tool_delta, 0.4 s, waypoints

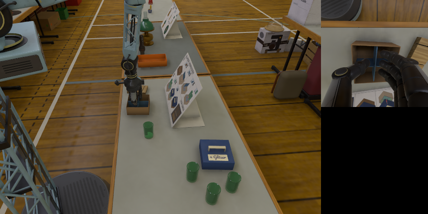R -165 817 1117, 1 99 13, -2 -13 99, 25, tips 0 -25 176, 30 23 178, 0 23 178, -30 23 178. Base. Camera 893, -1 62 79, 100 1 0

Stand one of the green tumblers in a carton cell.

R471431455505501495535t500481500i500519500m500519500r500519500 B500500500
